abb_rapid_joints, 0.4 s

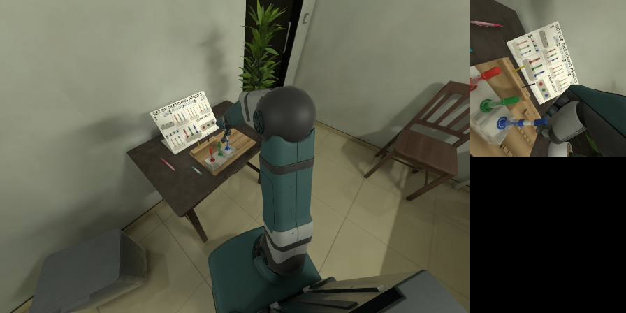R joints 2 18 112 3 -35, 641 -26 186, 23 -36 -90, 90 43 6, 2, tips 15 34 124, 16 57 125, 7 45 63. Torso joints 529. Base. Camera 14 148 728, 62 -21 -75, -32 -95 0
MoveAbsJ [1.8,18.1,111.9,3.3,-35.4], vmax, fine, tool0;
g_MoveTo 1.8;
Set_thumb [15.3,34.1,124.0];
Set_index [16.0,56.8,125.0];
Set_middle [6.9,45.0,62.7];
Set_torso [528.9];
Set_base [0.0,0.0,0.0];

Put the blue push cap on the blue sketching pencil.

MoveAbsJ [1.8,18.8,112.7,1.8,-35.7], vmax, fine, tool0;
g_MoveTo 0.0;
Set_thumb [16.2,42.8,121.3];
Set_index [17.8,47.7,121.8];
Set_middle [6.8,45.0,62.5];
